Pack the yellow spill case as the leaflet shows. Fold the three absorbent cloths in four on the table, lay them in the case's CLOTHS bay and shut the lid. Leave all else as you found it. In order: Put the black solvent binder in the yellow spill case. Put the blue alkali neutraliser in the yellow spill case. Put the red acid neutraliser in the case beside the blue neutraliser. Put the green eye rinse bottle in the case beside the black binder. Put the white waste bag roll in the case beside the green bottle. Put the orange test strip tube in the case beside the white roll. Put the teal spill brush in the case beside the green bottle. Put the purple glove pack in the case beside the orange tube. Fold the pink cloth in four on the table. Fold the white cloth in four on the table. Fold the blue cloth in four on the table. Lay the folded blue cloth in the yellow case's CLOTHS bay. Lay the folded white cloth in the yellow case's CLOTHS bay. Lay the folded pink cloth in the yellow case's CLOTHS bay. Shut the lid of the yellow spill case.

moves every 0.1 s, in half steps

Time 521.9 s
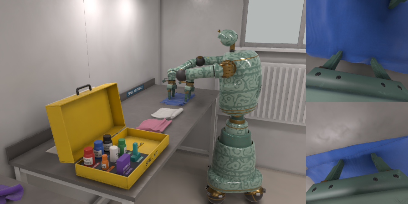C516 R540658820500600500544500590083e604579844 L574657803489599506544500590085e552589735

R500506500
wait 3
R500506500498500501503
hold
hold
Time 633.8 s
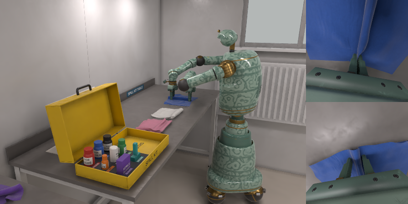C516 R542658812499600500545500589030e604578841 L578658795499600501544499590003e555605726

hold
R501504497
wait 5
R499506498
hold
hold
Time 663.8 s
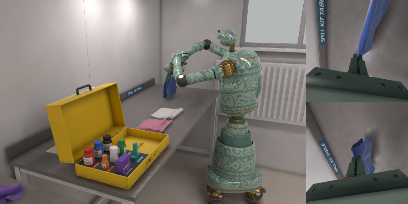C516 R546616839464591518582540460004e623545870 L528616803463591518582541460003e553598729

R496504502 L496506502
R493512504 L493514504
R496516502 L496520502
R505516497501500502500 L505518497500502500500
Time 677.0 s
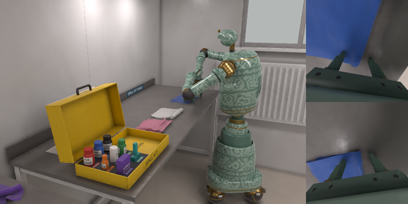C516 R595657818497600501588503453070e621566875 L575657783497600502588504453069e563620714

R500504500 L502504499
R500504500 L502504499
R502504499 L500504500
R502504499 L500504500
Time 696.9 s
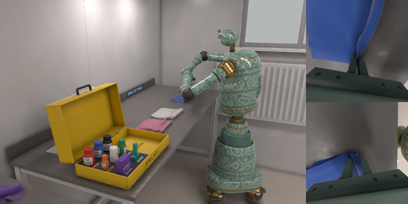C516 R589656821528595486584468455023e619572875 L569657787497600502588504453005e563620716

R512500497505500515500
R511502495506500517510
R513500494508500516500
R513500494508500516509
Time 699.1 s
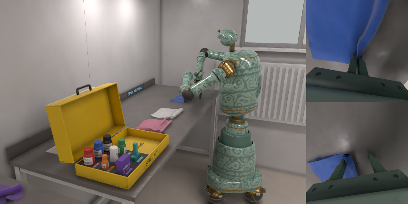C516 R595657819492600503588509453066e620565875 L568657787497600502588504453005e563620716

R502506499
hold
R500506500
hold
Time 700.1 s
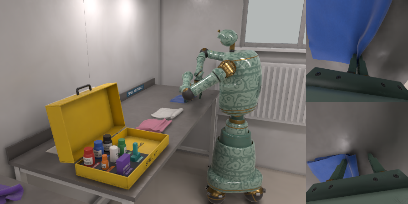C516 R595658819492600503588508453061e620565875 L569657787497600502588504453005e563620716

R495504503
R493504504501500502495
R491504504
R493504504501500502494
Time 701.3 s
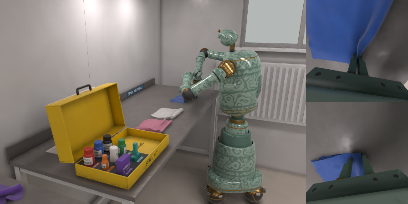C516 R591658820491599505588510454029e620565875 L569657787497600502588504453005e563620716

R494504505
R495504504501500502495
R495504504
R496504502501500502494
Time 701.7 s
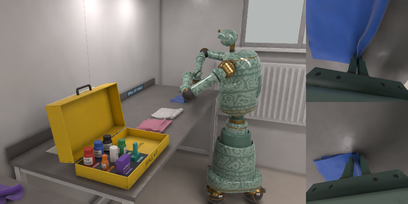C516 R590658821489599505588512454020e620565875 L569657787497600502588504453005e563620716

R495504503
R495506503501500502493
R494506505501500502493
R494506505501500502494
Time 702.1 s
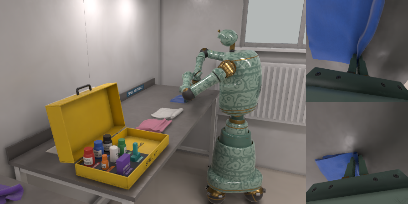C516 R589658822488599506588514454011e620565875 L569657787497600502588504453005e563620716

R495506504500500500494
hold
hold
R499496503 L496494502501500502500
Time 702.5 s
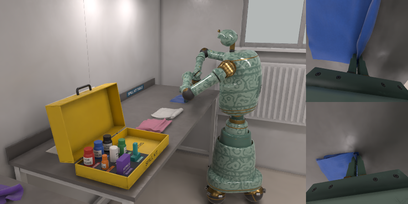C516 R588658822487599506588514454005e620565875 L569657787497600502588504453005e563620716

R495486504500502500490 L494486501
R493472504 L492474502501500506500
R491460504 L492462502502500508500
R491454504 L491454504504500507500
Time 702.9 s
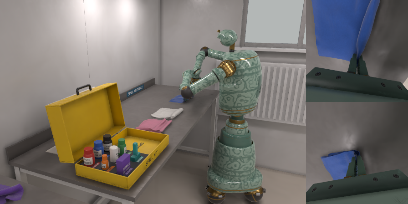C516 R586652823487599506587514453004e621561875 L567652788493600503588508452005e560616717

R489452505 L489454505504498507500
R488454508 L489454505504498507500e484470508
R488454508501500502500 L489454505504500507500
R486454509502500504500 L486454507504500507500
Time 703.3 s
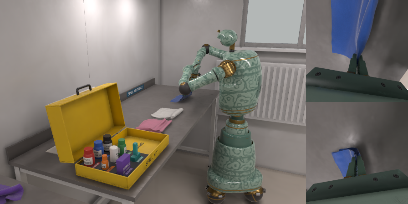C516 R584642825487599506587515453004e624555876 L564642789487599506587514453005e556609718

R484454508503500505500 L486454507503498505500
R484454508504500505500 L486454507503498505500
R485454510504498505500 L484454508503500505500
R484452508503498505500 L484454508503500505500e491468509
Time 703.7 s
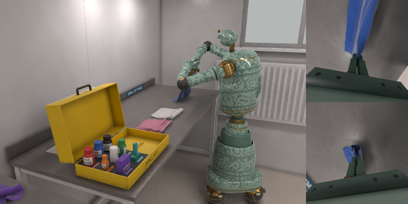C516 R580632826483598508587519454004e627549876 L561632791483598508587519454005e553600719

R484454508503500505500 L486454507503498505500e491470509
R486454509504500507500 L487454506503498505500e490466507
R486454509504498507500 L487452506503500505500e492462506
R489452505503498505500 L489452505504500507500e494462505
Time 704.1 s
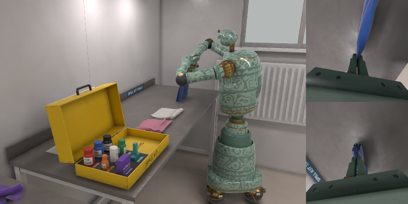C516 R576622828479597510586524455004e630543876 L558622792479597510587523455005e551593721

R491452504503500505500 L491452504504498507500
R491452504505500506500 L493452504504498507500
R491450504505498506500 L493450504503498505500e493446499
R493450504504498507500 L495450503503500505500e495448498
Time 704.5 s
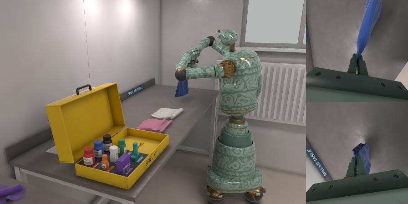C516 R574612829475596513586528457004e633538875 L556612793475596512586528457005e550583721

R494450505503500505500 L495450503504500507500
R495456504503500505500 L496456502504498505500
R496464502503498505500 L496464502504498505500
R498472501 L496472502
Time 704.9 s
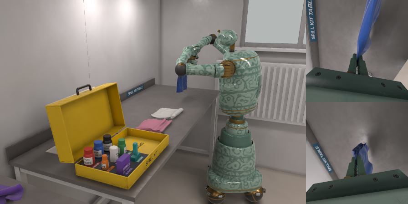C516 R573602830470595514585533458004e636533875 L555602794471595514585533459005e549575721

R498480501504500503500 L498480501
R498490501 L500488500501500502500
hold
hold
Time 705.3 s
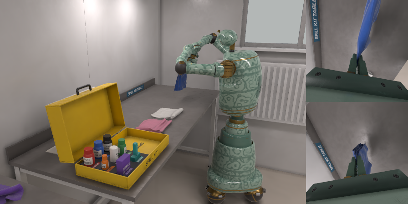C516 R572600830470594515584534458004e637532874 L554600794470594515585534459005e549573721

hold
hold
hold
hold
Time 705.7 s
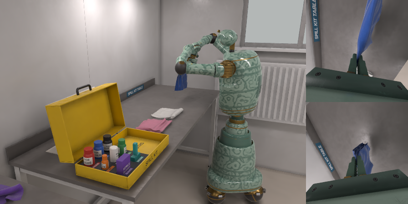C516 R572600830470594515584534458004e637532874 L554600794470594515585534459005e549573721

hold
hold
hold
hold
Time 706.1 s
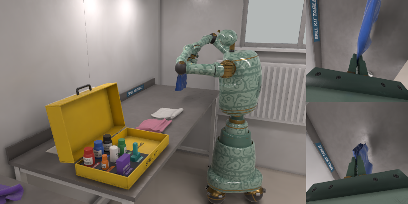C516 R572600830470594515584534458004e637532874 L554600794470594515585534459005e549573721

hold
hold
hold
hold
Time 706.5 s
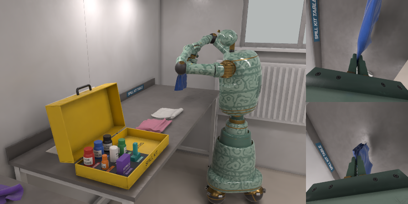C516 R572600830470594515584534458004e637532874 L554600794470594515585534459005e549573721

hold
hold
hold
B500501500
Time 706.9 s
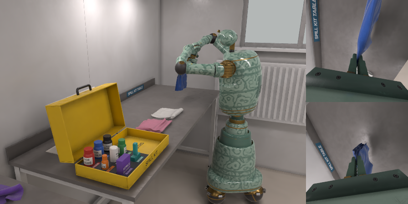C516 R572600830470594515584534458004e637532874 L554600794470594515585534459005e549573721

B500504500
B499509500
R501498497500500500500 B499513500
B499517500
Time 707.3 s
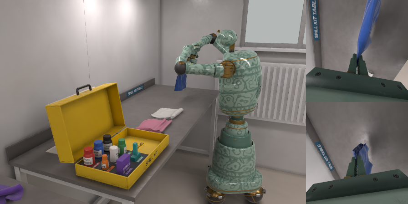C516 R571600827470594515584534458004e635532871 L553600791470594515585534459005e548573718

B498521499
B498525499
B498528500
B497532500
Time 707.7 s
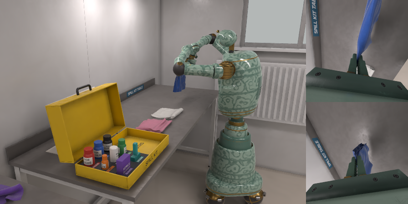C516 R567600817470594515584534458004e632532861 L549600781470594515585534459005e544573708

B497535499
B497540499
B496542499
B496546499
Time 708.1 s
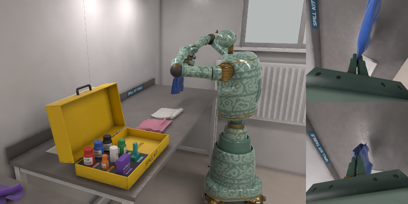C516 R562600802470594515584534458004e626532845 L543600766470594515584534458005e538573693

B496548500
B496550499
B495553499
B495555499
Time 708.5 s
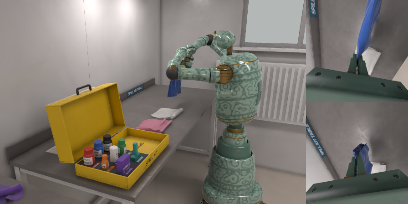C516 R554600782470594515584534458004e618532825 L535600746470594515584534458005e530573673

B495557499
B495558499
B495560499
B495561499
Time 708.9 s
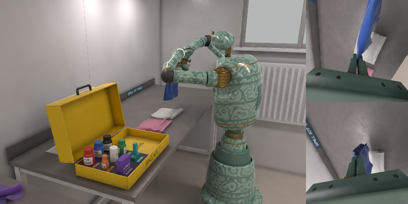C516 R545600758470594515584534457004e609532801 L526600723470594515584534458005e520573650

B495561499
B495563499
B495563499
B495562499
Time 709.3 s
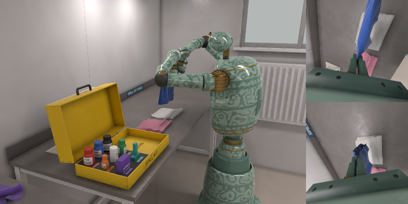C516 R535600733470594516584534457004e599532776 L516600698470594515584534458005e510573625

B495562499
B495561499
B495561499
B495559500
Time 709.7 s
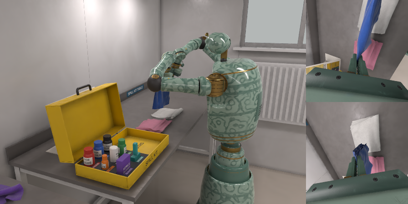C516 R525600709470594516584534457004e590532752 L506600673470594516584534458005e500573601

B495559499
B495555499
B495555499
B496552499
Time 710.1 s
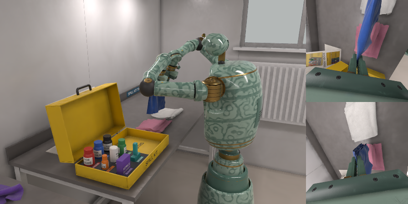C516 R516600686470594516584534457004e581532729 L497600650470594516584534457005e490573578

B496549499
B496547499
B496544499
B496541500
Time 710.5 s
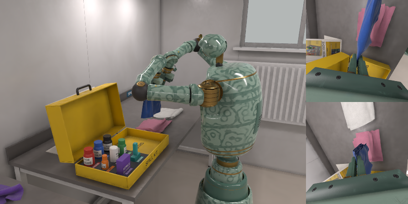C516 R508600667470594516583534457004e573532710 L489600632470594516584534457005e482573559

B497538500
B497535499
B497530499
B498528500
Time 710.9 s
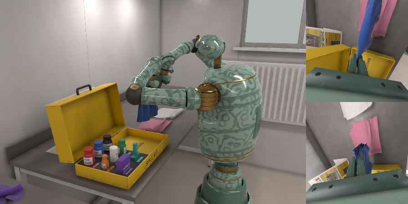C516 R502600653470594516583534456004e568532696 L483600618470594516584534457005e477573545

B498524500
B498519500
B499516500
B499511499
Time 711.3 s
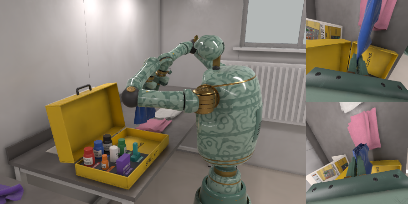C516 R499600645470594516583534456004e564532688 L480600609470594516584534457005e473573537

B499507499
hold
hold
hold
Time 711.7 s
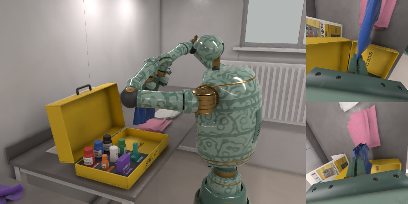C516 R498600644470594516583534456004e564532686 L479600608470594516584534457005e473573535

hold
hold
hold
hold
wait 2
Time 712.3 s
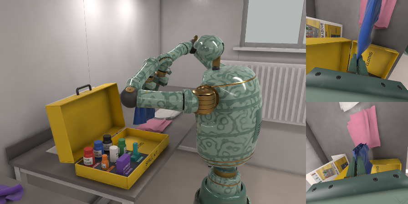C516 R498600644470594516583534456004e564532686 L479600608470594516584534457005e473573536

R494498489 L496498488
R489498479 L491498478
R482498469500498500500 L483498468500498500500
R475498461 L480498461
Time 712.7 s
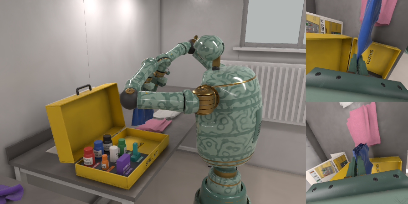C516 R495600639470594516584534457004e561532683 L477600603470594516584534457005e472573531

R473496457501496502500 L477496456500498500500
R473496456501496502500 L475496452
R472496454 L475496452501498502500e504516455
R473498456500498500500 L474498455501496502500e506512459
